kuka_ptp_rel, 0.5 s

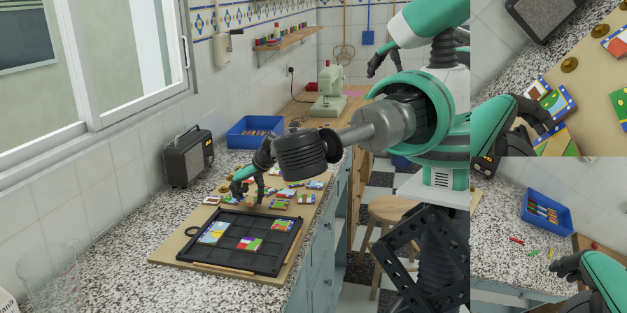R joints 93 99 -45 144 -80 91 -133, 296 -280 332, 0 -1 -100, 100 0 0, 96, tips 15 -12 123, 21 106 124, 4 106 125, -13 107 122, -28 104 102. L joints 84 77 -100 123 40 -61 75, 460 292 48, 1 0 -100, -98 -22 -1, 51, tips 15 -13 124, 24 -79 125, 6 -80 125, -10 -40 61, -21 -39 55. Torso joints 316. Base. Camera -341 1153 638, 66 -67 -36, -73 -68 -8

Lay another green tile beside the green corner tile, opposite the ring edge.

R: PTP_REL {A1 -0.13, A2 -0.12, A3 -0.10, A4 -0.14, A5 -0.18, A6 -0.04, A7 -0.05}
L: PTP_REL {A1 0.27, A2 14.10, A3 2.05, A4 -0.35, A5 31.76, A6 21.07, A7 -60.04}
L: GRIP(36.5)
L: SET_ring({ring_x 0.1, ring_y -0.8, ring_z -2.5})
L: SET_little({little_x -1.0, little_y -1.1, little_z -2.9})
